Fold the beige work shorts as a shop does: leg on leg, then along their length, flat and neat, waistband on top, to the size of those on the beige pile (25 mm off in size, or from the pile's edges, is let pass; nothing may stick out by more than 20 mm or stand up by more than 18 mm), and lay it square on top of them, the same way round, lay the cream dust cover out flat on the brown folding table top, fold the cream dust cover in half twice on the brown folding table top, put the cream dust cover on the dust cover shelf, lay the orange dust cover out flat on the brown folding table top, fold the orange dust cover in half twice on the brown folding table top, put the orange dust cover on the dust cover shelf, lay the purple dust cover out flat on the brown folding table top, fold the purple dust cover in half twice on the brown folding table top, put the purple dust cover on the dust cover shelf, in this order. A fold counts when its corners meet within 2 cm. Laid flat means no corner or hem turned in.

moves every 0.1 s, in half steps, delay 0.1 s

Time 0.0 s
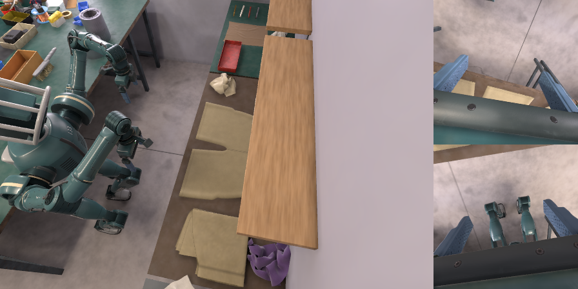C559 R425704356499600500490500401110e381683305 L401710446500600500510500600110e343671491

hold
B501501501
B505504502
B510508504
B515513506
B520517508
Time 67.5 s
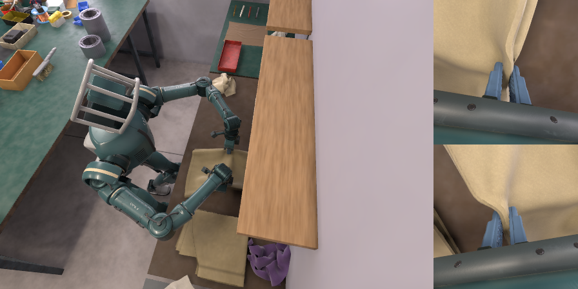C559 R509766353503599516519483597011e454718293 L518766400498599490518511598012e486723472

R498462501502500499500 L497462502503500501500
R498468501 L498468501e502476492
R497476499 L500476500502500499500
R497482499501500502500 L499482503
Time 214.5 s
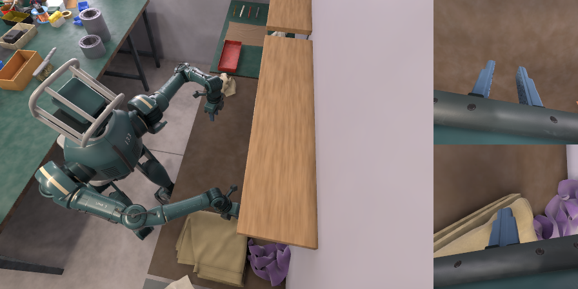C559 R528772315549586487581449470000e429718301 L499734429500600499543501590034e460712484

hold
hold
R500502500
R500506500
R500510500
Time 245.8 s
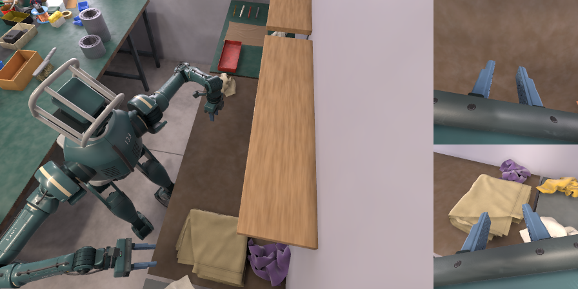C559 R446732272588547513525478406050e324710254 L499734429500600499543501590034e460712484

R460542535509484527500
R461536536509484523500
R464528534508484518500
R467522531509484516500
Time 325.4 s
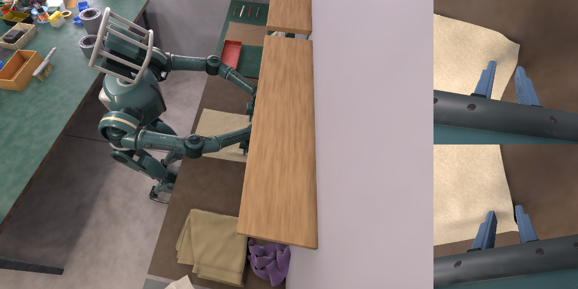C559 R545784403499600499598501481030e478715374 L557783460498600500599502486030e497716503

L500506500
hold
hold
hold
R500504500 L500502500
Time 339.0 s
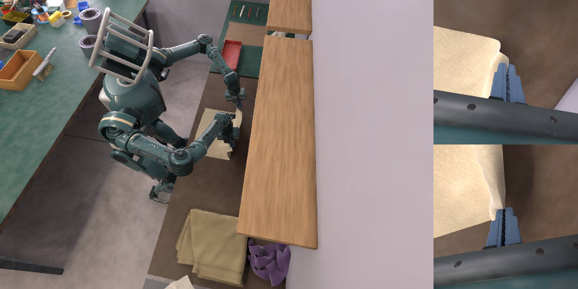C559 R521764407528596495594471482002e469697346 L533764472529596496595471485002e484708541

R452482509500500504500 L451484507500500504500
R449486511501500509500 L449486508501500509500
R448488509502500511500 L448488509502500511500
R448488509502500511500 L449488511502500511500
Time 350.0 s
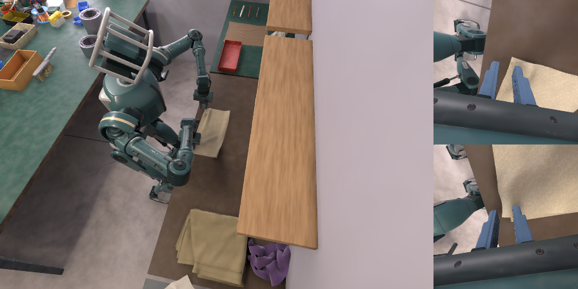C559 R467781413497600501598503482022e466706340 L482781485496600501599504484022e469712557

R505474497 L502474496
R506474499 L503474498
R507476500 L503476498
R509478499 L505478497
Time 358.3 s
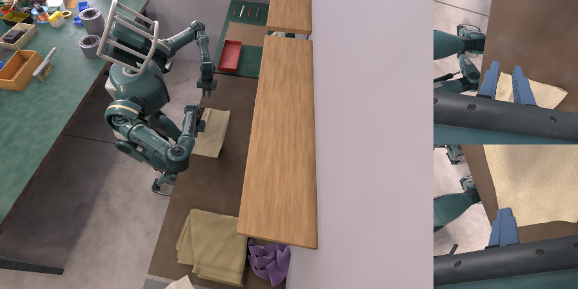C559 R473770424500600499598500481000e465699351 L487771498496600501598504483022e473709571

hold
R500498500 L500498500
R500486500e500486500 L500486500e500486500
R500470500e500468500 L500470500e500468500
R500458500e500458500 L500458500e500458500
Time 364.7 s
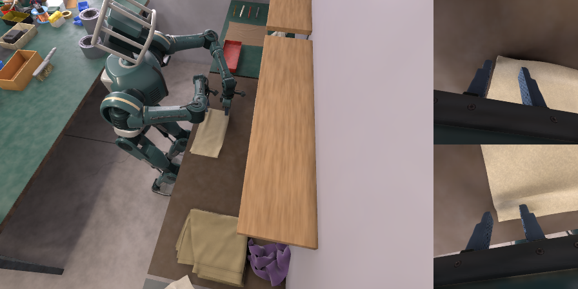C559 R488783483515598491482494402042e478709416 L518783477499600495482495402042e492708547

R497510499 L502508499
L502504499
hold
hold
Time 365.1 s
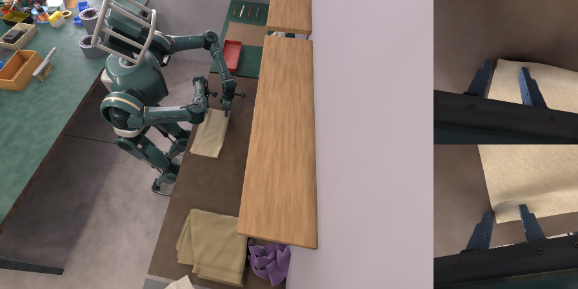C559 R487785483515598491482494402042e478710416 L518784477499600495482495402042e492709547

hold
R502502499 L500502500
R502504499 L500504500
L500506500
R500504500 L500506500
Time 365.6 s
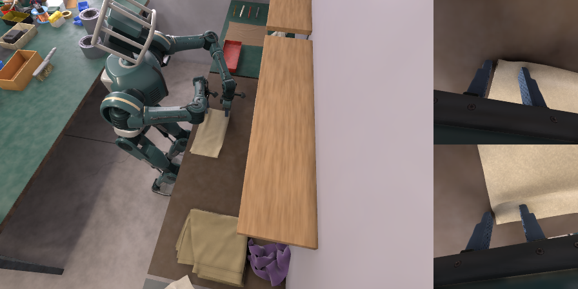C559 R487785483515598491482494402042e478710416 L518785477499600495482495402042e492709547

R500504500
R500506500 L498504501
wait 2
R501506497500500500497 L499504498501500502497
R501504497
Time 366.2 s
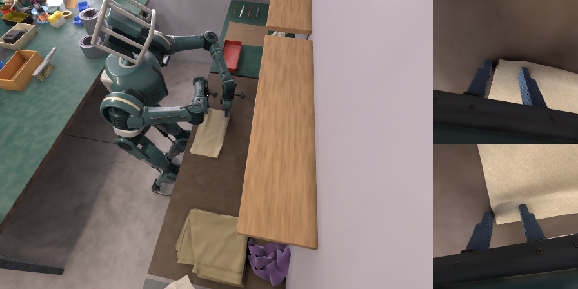C559 R487785483516598492482495402041e478710416 L518786477499600495482495402042e492709547

R500504496498500501497 L498504497500500500497
R499504494 L497504495498500501497
R499504494498500501497 L498502492
R499504494 L498502492498500501497
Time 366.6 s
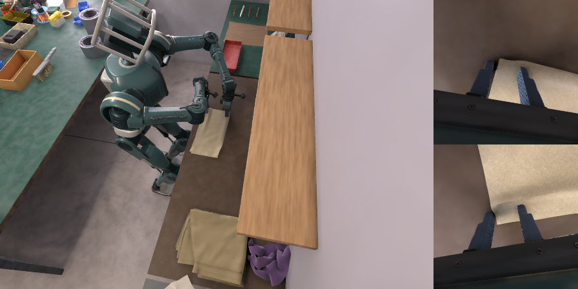C559 R487785483516598492482495402035e478710415 L518786477499600496482496402038e492709546

R499504491498500501497
L497502495498500501497
R500504493497500499497 L499504494
R500504493 L499504494498502501497
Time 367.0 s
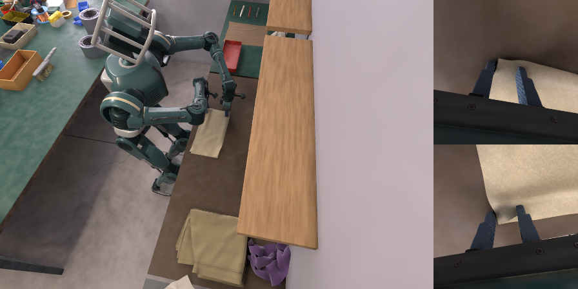C559 R487785483516598492482495402031e478710414 L518786476499600496483496402034e492710546

R500504493497500499497 L498504492
R499504491 L498504492498500501497
R499506491498500501497 L498504492
L498502492498500501497
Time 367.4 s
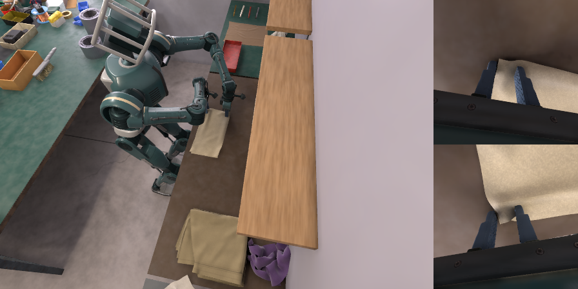C559 R487785482516598492481495402027e478710414 L518786476499600496483496402029e492710545

R500504493498500501497
R499504491 L499504494498500501497
R500504493497500499497
R500504493 L499504494500502500497
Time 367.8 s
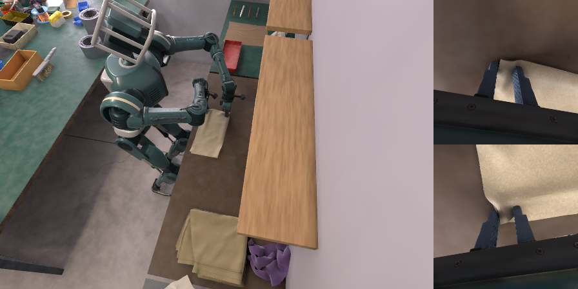C559 R487785481516598492481495402023e478710413 L518786475499600496483496402025e493710545

R500504493498500501497
L499504494498500501497
R499504494498500501497
L499504498500500500497
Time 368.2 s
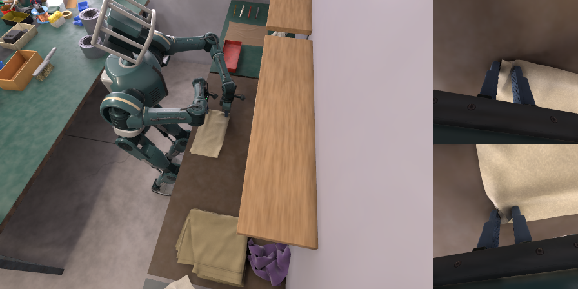C559 R487785481515598492481495402018e479710413 L517786474499600496482495402021e493710544

R500504496498498501497 L498504497
R499504494 L498504497500500500497
R500504496500500500497
R500504496 L499504498500500500497
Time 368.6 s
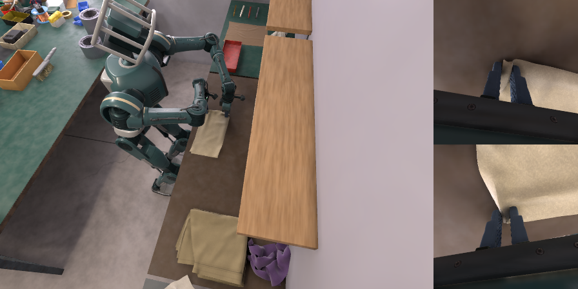C559 R487785480515598491482494402012e479710412 L517786474499600495482495402015e493710544

R500504496500500500497 L501504497
L500504496500500500497
R501504497500500500497 L500506496500500500497
L499504498500500500497
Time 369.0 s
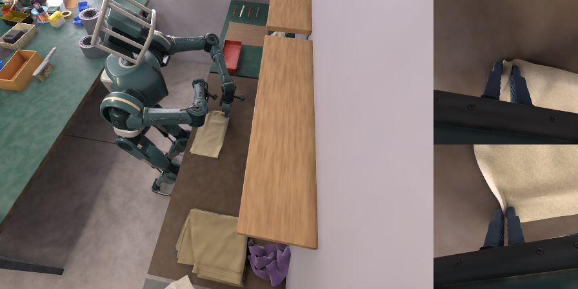C559 R487785479515598491482494402005e479710412 L517786473499600495482495402014e493710543

L499504498500500500497
hold
L499504498500500500497
R499504498500500500506
L500504500
L500504500501500502497
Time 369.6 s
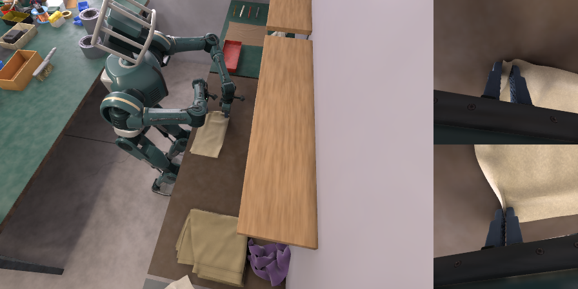C559 R487785479516598491482494402004e479710411 L517786473499600495482495402014e493710543

hold
L500504500500500500500
hold
hold
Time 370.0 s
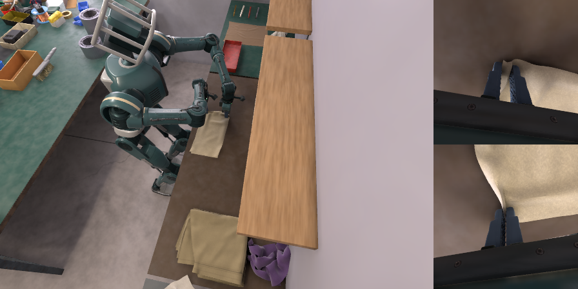C559 R487785479516598491482494402004e479710411 L517786473499600495482495402014e493710543

L500504500500500500492
hold
L500504500500500500494
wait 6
R499496494 L499496494
R496488486 L497488488
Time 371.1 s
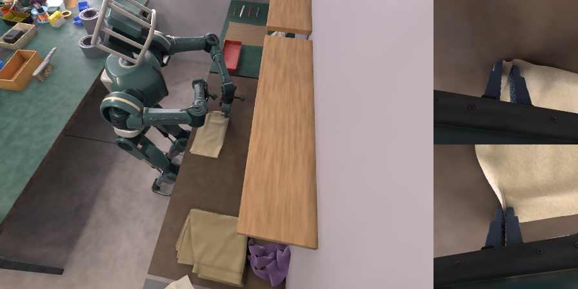C559 R486785479515598491482494402004e479710411 L517786473499600495482495402013e493710543

R496476477502500499500 L497476479503500501500
R495470471 L495468471
R493468467 L494464466
R493466467 L494464469502500499500
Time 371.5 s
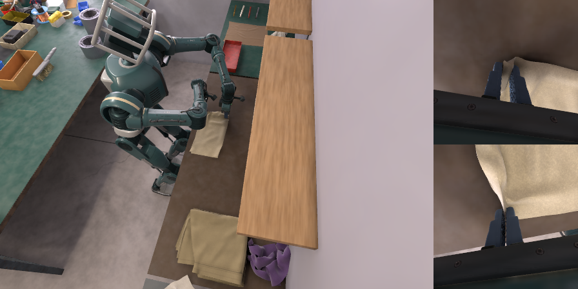C559 R485780473516598492482495402004e480706404 L516780467499600496482496402013e496708539

R494468469503500501500 L491468468
R493468467 L492468466502500499500
R490470467 L492468466
R491470468500500500500 L493468467503498501500
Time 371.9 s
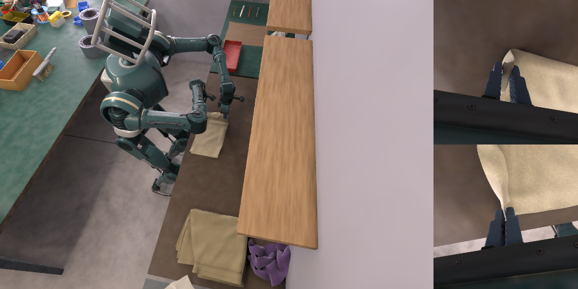C559 R484773466516599494482497402004e481702395 L514773460499600498482497402013e498706533

R493468467502500499500e499476462 L493468467
R492468466e498474460 L492470466502500499500
R492468466e496476465 L493470467
R493470467500500500500 L493470467
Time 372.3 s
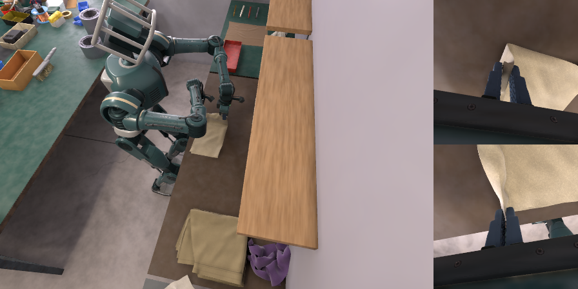C559 R482766459516599495482498402004e481697387 L513766453500600499482499402013e500703526

R493470467 L492470466501500502500
R492472466503500501500 L492470466
R492474470 L492472470502500499500
R492476474 L494476473
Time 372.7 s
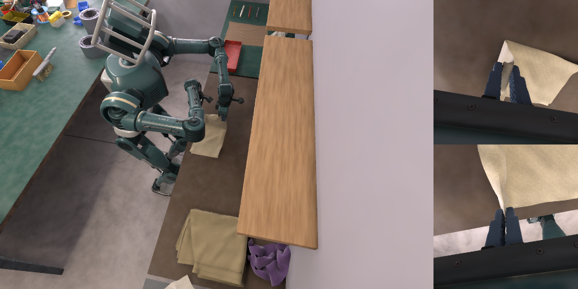C559 R481759451516599496482499402004e479693379 L511759445499600500482500402013e501700519

R496482481 L495482480
R497488488 L497488488
R499494494 L498494492
hold
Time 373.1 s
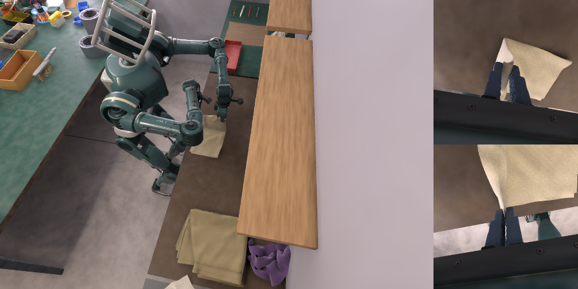C559 R480755448516599496482499402004e478692376 L510756441500600500482500402013e502699516

R500500500
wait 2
R498506492 L500506496502500499500
R495512484502500499500 L497514488e501498481
R494520478504500500500 L495520480503500501500
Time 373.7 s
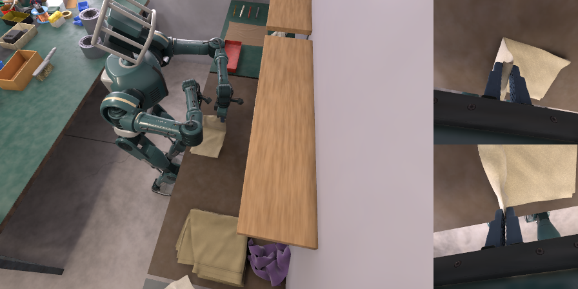C559 R479757446516599496482500402004e477692374 L510757440500600501482501402013e502698514

R492524474 L493522476503500501500
R490526471503500498500 L492526474504500500500
R492526470503500498500 L494526473503500498500
R492526470 L493526472503500498500
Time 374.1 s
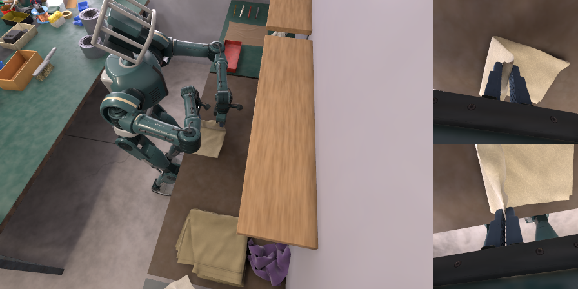C559 R478761441517599499482502402004e474696366 L509762435500600503482503402013e501701507

R492526470503500501500 L493526472
R494526469504500500500 L494524473502500499500
R491526468504500500500e478508466 L494524473503500498500
R492526470503500498500 L493526472
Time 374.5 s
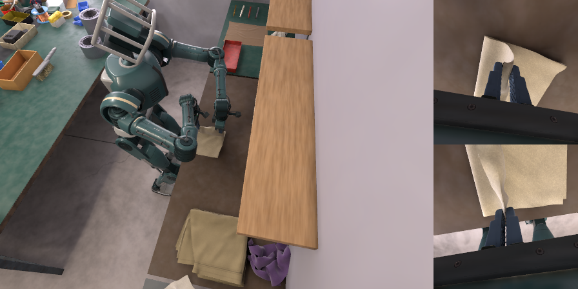C559 R476767434517599502482505402004e470698359 L507767429501600506482506402013e500704500

R492526470503500498500 L493526472504500500500
R492526470503500501500 L493526472
R490526471503500501500 L492526470502500499500
R490526471504500500500 L493526472502500499500
